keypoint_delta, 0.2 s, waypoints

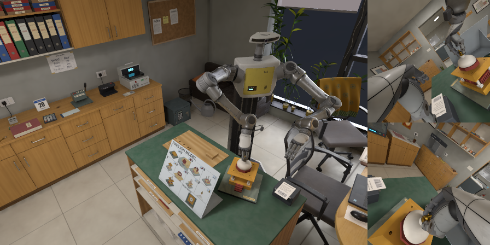R 333 966 1024, 0 100 0, -36 0 -93, 12, tips 16 35 134, 26 62 136, 7 62 134, -11 46 60. L 603 951 1012, -29 91 -30, 62 42 66, 104, tips 9 10 133, 25 -112 135, 6 -113 135, -11 -113 131. Base. Camera 1183, -3 56 83, 100 5 0

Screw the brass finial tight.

R500502500498500489502500513t502526490i497485494m499489495r501502500 L500500500t500500500i500500500m500500500 B500500500
